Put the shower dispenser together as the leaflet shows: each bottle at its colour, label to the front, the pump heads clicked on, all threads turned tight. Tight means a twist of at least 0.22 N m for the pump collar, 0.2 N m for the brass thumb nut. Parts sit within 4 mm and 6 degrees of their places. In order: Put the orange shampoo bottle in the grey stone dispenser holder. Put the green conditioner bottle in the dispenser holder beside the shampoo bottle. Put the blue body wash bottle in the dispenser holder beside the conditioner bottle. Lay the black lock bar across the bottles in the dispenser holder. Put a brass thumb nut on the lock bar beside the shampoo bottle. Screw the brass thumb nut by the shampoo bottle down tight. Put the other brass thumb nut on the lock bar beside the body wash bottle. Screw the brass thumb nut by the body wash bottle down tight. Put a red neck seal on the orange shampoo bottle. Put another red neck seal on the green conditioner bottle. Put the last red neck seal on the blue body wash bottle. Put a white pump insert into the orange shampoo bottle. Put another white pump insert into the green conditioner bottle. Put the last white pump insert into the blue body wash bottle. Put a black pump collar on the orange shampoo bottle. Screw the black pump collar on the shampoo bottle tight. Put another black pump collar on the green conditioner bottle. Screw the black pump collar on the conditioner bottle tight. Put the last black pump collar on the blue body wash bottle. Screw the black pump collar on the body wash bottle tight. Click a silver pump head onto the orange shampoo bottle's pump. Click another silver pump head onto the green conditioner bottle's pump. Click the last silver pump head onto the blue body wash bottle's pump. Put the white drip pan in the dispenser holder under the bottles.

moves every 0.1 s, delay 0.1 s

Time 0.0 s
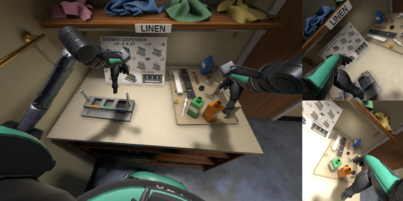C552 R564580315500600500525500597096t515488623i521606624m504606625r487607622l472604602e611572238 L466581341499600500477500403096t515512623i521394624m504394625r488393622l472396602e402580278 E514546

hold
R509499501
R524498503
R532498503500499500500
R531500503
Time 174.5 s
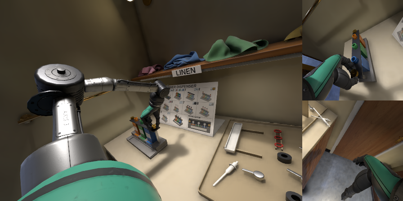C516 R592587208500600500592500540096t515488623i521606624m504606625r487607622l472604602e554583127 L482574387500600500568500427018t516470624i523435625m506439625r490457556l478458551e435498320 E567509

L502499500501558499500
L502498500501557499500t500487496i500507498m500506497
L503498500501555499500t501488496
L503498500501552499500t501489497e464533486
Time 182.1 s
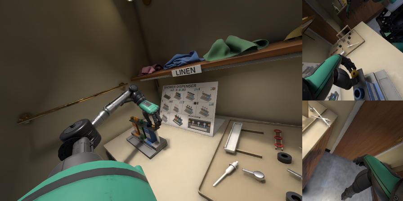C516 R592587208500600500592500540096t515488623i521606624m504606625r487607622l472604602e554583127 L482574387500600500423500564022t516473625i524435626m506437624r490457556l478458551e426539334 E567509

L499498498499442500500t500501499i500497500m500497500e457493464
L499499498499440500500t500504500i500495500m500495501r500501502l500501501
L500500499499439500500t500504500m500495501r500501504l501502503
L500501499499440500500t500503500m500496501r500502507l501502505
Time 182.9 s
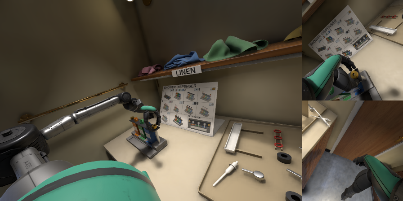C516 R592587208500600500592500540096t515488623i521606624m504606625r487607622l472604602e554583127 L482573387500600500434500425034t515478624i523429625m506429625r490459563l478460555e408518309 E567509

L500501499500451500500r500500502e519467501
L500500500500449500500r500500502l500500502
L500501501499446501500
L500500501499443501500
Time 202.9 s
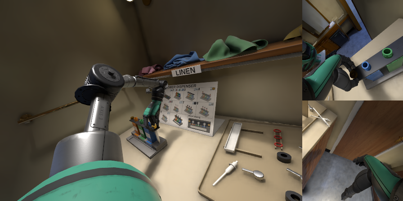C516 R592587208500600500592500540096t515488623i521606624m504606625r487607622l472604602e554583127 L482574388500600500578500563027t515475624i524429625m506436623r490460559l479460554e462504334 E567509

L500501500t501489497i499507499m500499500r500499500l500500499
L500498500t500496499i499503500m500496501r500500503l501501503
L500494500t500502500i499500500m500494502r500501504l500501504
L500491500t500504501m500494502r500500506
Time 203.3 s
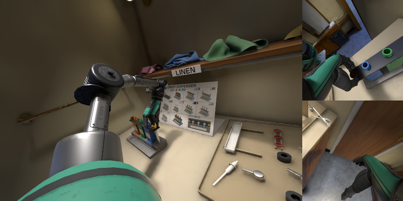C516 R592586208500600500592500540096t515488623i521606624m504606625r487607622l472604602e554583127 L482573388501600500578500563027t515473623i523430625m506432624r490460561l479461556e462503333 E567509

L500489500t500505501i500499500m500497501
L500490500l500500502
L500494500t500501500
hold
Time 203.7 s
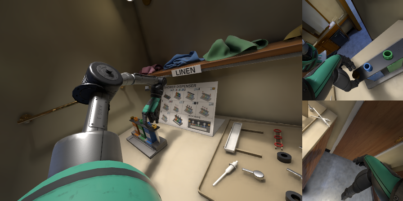C516 R592586208500600500592500540096t515488623i521606624m504606625r487607622l472604602e554583127 L482570388501600500578499563034t515478624i523429625m506429625r490460565l478461558e462502333 E567509

Ll500500501
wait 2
L499506500500500501500
L499512500t500497500i500502500m500503500
L499511500t500495500i500504500m500505500
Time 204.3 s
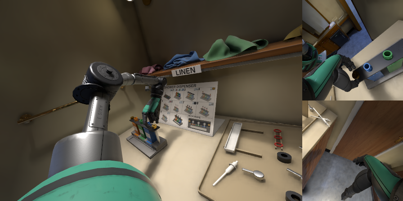C516 R592586208500600500592500540096t515488623i521606624m504606625r487607622l472604602e554583127 L482573388500600500578500562031t515476624i523430625m506430625r490460566l478461559e462503333 E567509

L500504500501500500500i500504500m500505500
Lt500496500i500504500m500505500
Lt500496500i500504500m500504500
Lt500499500i500504500
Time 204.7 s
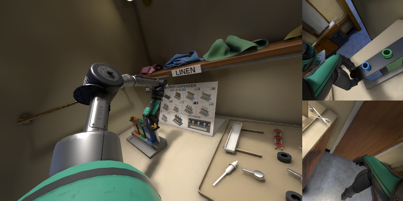C516 R592586208500600500592500540096t515488623i521606624m504606625r487607622l472604602e554583127 L482573388500600501578500562023t515473625i523435625m506435626r490460566l478461559e462503334 E567509

Lt500495499i500501500m500503499
Lt501488496i500503498m500505497r500500497l501499498
Lt501483495i499506498m500508496l501499497
Li499505498r500500497
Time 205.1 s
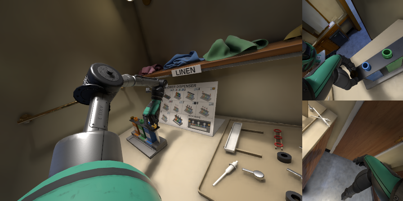C516 R592586208500600500592500540096t515488623i521606624m504606625r487607622l472604602e554583127 L482573388500600501578500562019t515471624i523437624m506436625r490460563l479460557e462503333 E567509

Li499506499m500509497r500500497l501500498
Lt501490498i500503500m500507498l500500498
Lr500500497l500500498
Lt501489497r500500497l500500498
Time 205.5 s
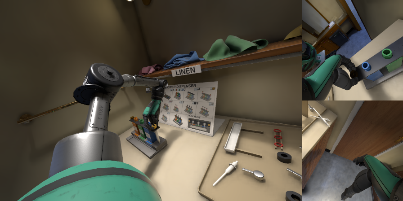C516 R592586208500600500592500540096t515488623i521606624m504606625r487607622l472604602e554583127 L482573388500600501578500562019t515471624i524438625m507436625r491460560l479460555e462503333 E567509

L500500499500513500500l500499498
L499500499500534500500t500490497i499502499m499506498r499499498l500499498e494485488
L499500499500551500500l500499498
L499499499500558500500r500499499
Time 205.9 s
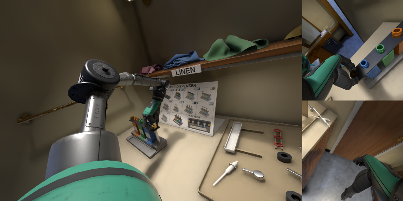C516 R592586208500600500592500540096t515488623i521606624m504606625r487607622l472604602e554583127 L481573388500600500596500527019t517471624i523438625m506437625r490459558l478459552e459498330 E567509

L499499499501559500500t499487497i500503499m500506498r500499499l500499499e456493484
L499499499501559500500t498485495i500505498m500507497e447502485
L499499499501559500500t498484495r500499499e442509484
L499499500501559500500t497484495r500499499
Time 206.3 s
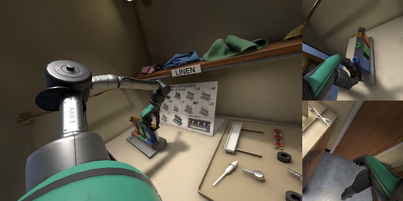C516 R592586208500600500592500540096t515488623i521606624m504606625r487607622l472604602e554583127 L482573388500600500585500448018t518471624i524438624m506437625r490458557l478458551e440498323 E567509

L499498500501559500500i499504499
L499498500501559500500m500507497r499499499
L499498500501558500500
L499498500501557499500
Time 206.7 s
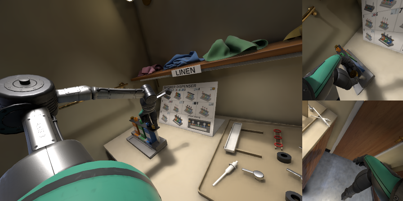C516 R592587208500600500592500540096t515488623i521606624m504606625r487607622l472604602e554583127 L482574388499600500520500402018t517470624i523438625m506437625r490457556l478458551e422501312 E567509

L498497500501555499500e461531481
L498497501501552499500e462547492
L499497501501551499500t496486495
L499496501501550499500
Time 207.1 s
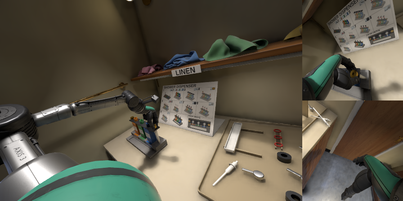C516 R592587208500600500592500540096t515488623i521606624m504606625r487607622l472604602e554583127 L482574387499600500449499414018t517470624i523437625m506436625r489457556l478458551e408516308 E567509

L499496502501549499500
L499496502501551499500
L499495502500555499500
L499495502500559499500t495486496
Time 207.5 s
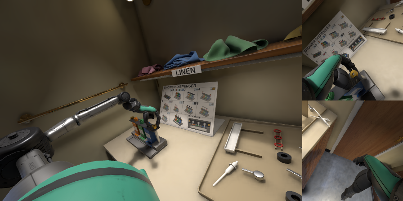C516 R592587208500600500592500540096t515488623i521606624m504606625r487607622l472604602e554583127 L482574387499600500402499479018t517470624i524437625m506436625r489457556l478458551e408532316 E567509

L499495502500560499500
L500495502501559499500
L500496502501559500500t495487496i499506498m500509496
L500495501500547500500t498494498i500503499m500505498
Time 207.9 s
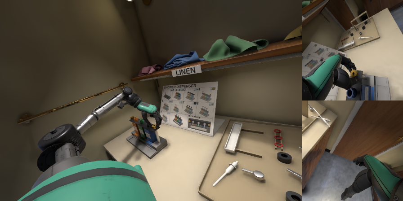C516 R592587208500600500592500540096t515488623i521606624m504606625r487607622l472604602e554583127 L482574388500600501413499549018t516469624i524436625m506435626r489457556l478458551e422538331 E567509

L500494500499527500500t501501500i500501500m500501500
L500494499499497500500t501502500i500499500m500500499
L500495499499467500500t501502500m500499500
L499498499499447500500t500502500i500498500m500498500e459494467
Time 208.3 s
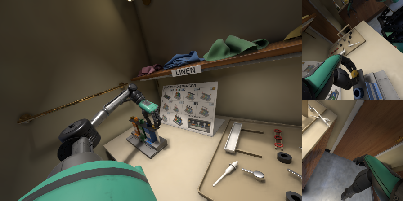C516 R592587208500600500592500540096t515488623i521606624m504606625r487607622l472604602e554583127 L482573388499600501414499552022t517471624i524435625m506433626r489457556l478458551e424538332 E567509

L500499499499440500500t500503500i500497500m500497500
L500500499499439499500t499505500i499494499m500495499r500501502l500500502
L500500499500439499500t499505500i499495500r500502506l500501504
L500500499500441499500i500497500r500501505
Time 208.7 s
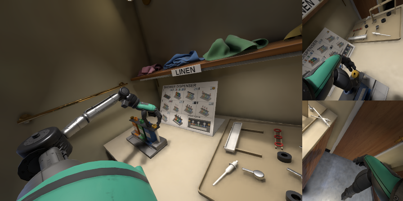C516 R592586208500600500592500540096t515488623i521606624m504606625r487607622l472604602e554583127 L481572388499600500408499462033t516476624i523428625m506429625r490459560l478459554e409532317 E567509

L501500499500445499500t499502500l501502505e491463472
L501500499500449499500r501502503
L501501499500450499500r501502504l500500502
L500501499500451500500l500500502e515464496
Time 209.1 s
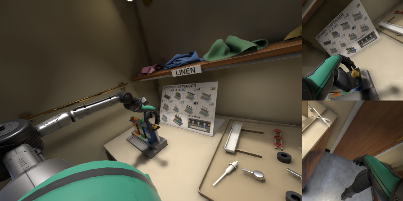C516 R592587208500600500592500540096t515488623i521606624m504606625r487607622l472604602e554583127 L482573388500600500448500415034t515478624i524428625m506428625r490461563l478460558e409516308 E567509

L501500500500449500500r500500502
L500500501500446500500r500499502l501501502
L500501501500443500500e531485526
L500501500500441500500
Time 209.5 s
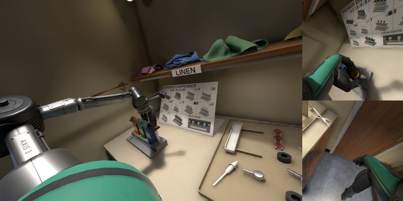C516 R592587208500600500592500540096t515488623i521606624m504606625r487607622l472604602e554583127 L482572388501600501528501404034t515478624i524428625m507428625r491460566l479461560e418506313 E567509

L500500500499440500500
L498501500499439501500
L499501500498439501500
L499502500498439501500e542507530
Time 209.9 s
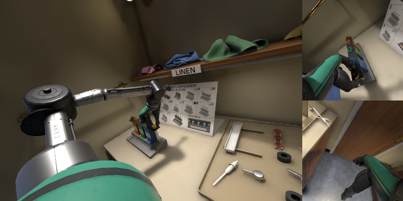C516 R592586208500600500592500540096t515488623i521606624m504606625r487607622l472604602e554583127 L482572388500600501590500457034t515478624i524428625m506428625r491460566l479461560e433509328 E567509

L498502499498439500500e549490517
L499501498498439500500e555478507
L500500498498440500500t500496500i500505500m500504500e558479503
L501499500499440500500t500492500i500509500e551489504
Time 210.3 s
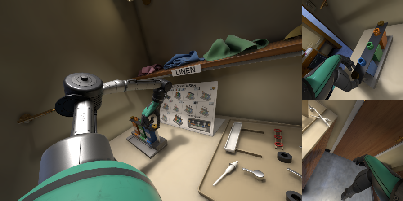C516 R592586208500600500592500540096t515488623i521606624m504606625r487607622l472604602e554583127 L481573387499600500596501529033t515477624i524429625m506429625r491460566l479461560e454503332 E567509

L501499501500456500500t500496500i500504500m500504500
L500501501t500502500i500504500m500504500
L499501500499497499500i500503500m500504500
Lm500504500
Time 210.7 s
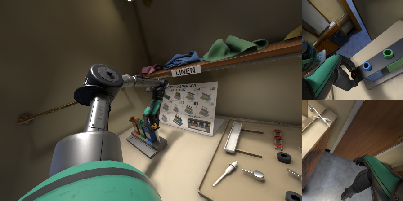C516 R592587208500600500592500540096t515488623i521606624m504606625r487607622l472604602e554583127 L482573388499600501578500563026t515476624i524436625m506435625r491460566l479461560e462504334 E567509

L500499500500501499500t501494499i499500499m500500499r499500499l500500499
Lt501487498i499503499m500502499r500500497l500500498
L499500500t500495500i500500501m500501500r499500500l500499500
L499500499500505500500t500496499i500502500m500502500
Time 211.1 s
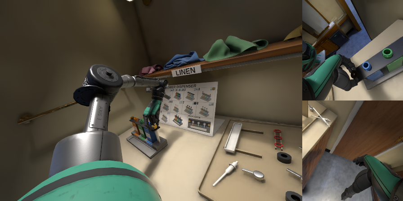C516 R592587208500600500592500540096t515488623i521606624m504606625r487607622l472604602e554583127 L482573388500600501579500562021t515473624i524437626m506437625r490460565l479461559e461504334 E567509

L499500499500523500500t502484495i499508497m500507497r500499499l500500499e497490492
L499500499500542500500t503473490i498513495m499511495r500500497l501500497
L499499499500552500500
L499499499501554500500t502472490i498514495m499510496r500500497l501499497
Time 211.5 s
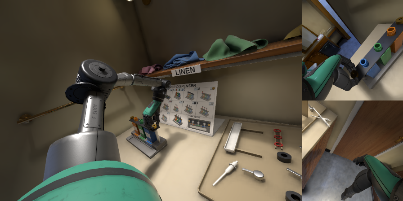C516 R592587208500600500592500540096t515488623i521606624m504606625r487607622l472604602e554583127 L482573388500600500598500519018t516472623i524438625m506440623r490460563l479460557e457498329 E567509

L498499499501554500500t502473490r500500497e462492483
L499499499501554500500t501474491m500509497l500500498e451503486
L499499500500554500500t500477492i498512496m500507498r500499497l500500498
L499499499500555500500t500480494i498511497m500505498l500500498e449510480
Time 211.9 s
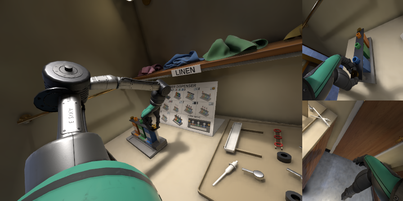C516 R592586208500600500592500540096t515488623i521606624m504606625r487607622l472604602e554583127 L482573388500600500585500447017t516472624i524438625m506440624r490460560l479460554e440498323 E567509

L500498499501555500500t499483495i498509497m500504498r500499497l500499498
L500499499501554499500t499485496i499508498m500503499l500499498
L500499499501554499500t498488497i499508498r500499498
L500498499500554500500t498489497l500499499
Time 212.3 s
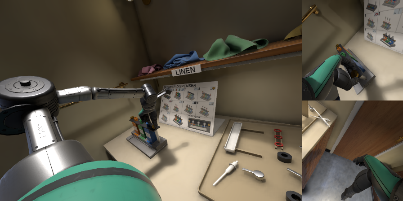C516 R592586208500600500592500540096t515488623i521606624m504606625r487607622l472604602e554583127 L482573388500600500525500403018t516471624i524437626m506438625r490459557l478459552e422501313 E567509

L500498499500553500500t498490497i498509497m501504498r500499499
L499498500501551499500t498492498r500499499e468532487
L499497499501549499500i499509497e470544496
L500497499501548499500t500490497
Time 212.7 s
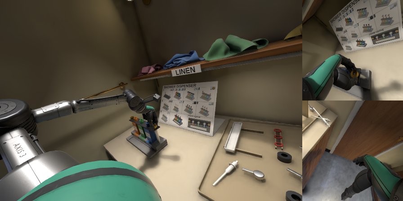C516 R592586208500600500592500540096t515488623i521606624m504606625r487607622l472604602e554583127 L481573388499600500455500410019t514471624i524437626m507437625r490457556l478458551e410513308 E567509

L500497499500549499500t500489497i499510497m499506498
L500496499500550499500t501489497i498510497
L500496499500552499500t501488497m500507498
L499496500500553499500
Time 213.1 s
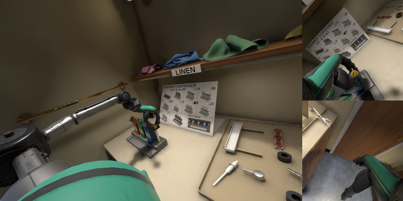C516 R592586208500600500592500540096t515488623i521606624m504606625r487607622l472604602e554583127 L482574387499600500405499468018t514471624i524437626m506437625r490457556l478458551e408530314 E567509

L499496499501548499500t503479493i498515495m500511495r499500500
L500496499501536499500t504471488i497519492m499515492
L499496499500527500500t504470487i497519492
L499496499500523500500t504468487i496521492m499517493
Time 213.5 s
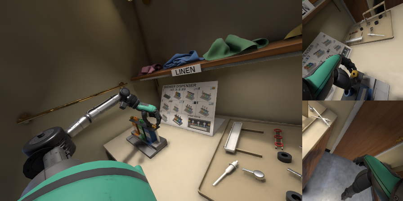C516 R592586208500600500592500540096t515488623i521606624m504606625r487607622l472604602e554583127 L482574387500600500401500513017t514470624i524437625m506438625r489457556l478458551e415536324 E567509

L499496499500522500500
L499496499501522500500r500499500
L499496499501522501500i498522491
L499497499500522501500
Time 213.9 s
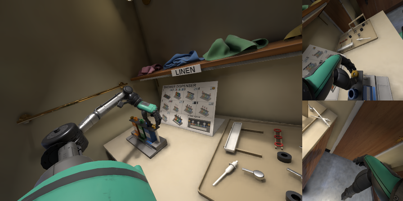C516 R592586208500600500592500540096t515488623i521606624m504606625r487607622l472604602e554583127 L482574387500600501410500543017t515470624i524437626m507439626r490457556l478458551e421538330 E567509

L499497499500522500500
L498496499500522500500
L498496499500518501500
Lt506468486m498517491
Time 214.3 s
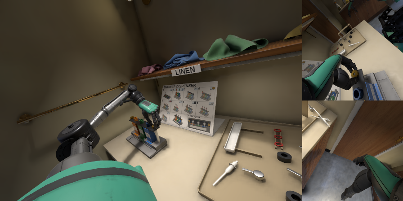C516 R592586208500600500592500540096t515488623i521606624m504606625r487607622l472604602e554583127 L482574387500600500426500567016t514470624i527439626m507438626r490457556l478458551e428539335 E567509

hold
hold
L499499499500500500500
hold
Lt507468486
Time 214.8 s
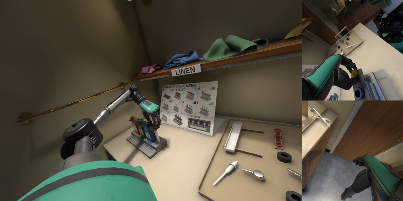C516 R592586208500600500592500540096t515488623i521606624m504606625r487607622l472604602e554583127 L482574387500600500428500569016t514470624i527439626m507439625r490457556l478458551e429539336 E567509

hold
L499499499500500500500
hold
hold
Lt508468486i493521490
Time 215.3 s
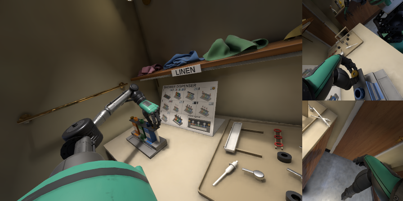C516 R592586208500600500592500540096t515488623i521606624m504606625r487607622l472604602e554583127 L482574387501600500428500570016t514470624i527439626m507439625r490457556l478458551e429539336 E567509

Lt506477492i495516494m499512494
Lt501493499i500505499m500504499
Lt498500500i504501500m501499500
Lt498501499i502500499m500498500
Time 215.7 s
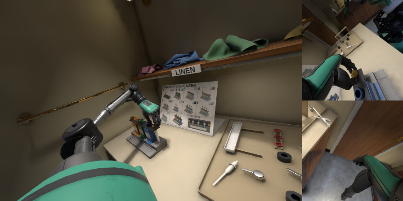C516 R592586208500600500592500540096t515488623i521606624m504606625r487607622l472604602e554583127 L482574387501600500428500570019t516472625i525437626m507438626r490457556l478458551e429539336 E567509

Lt499501499i501499499m500498499
L500500500t499501500i501498500m500498500
L500500500t500505500i500493500m500494500r500501502l500501501
Lt500506500i499492500m500491500r500502503l501502503
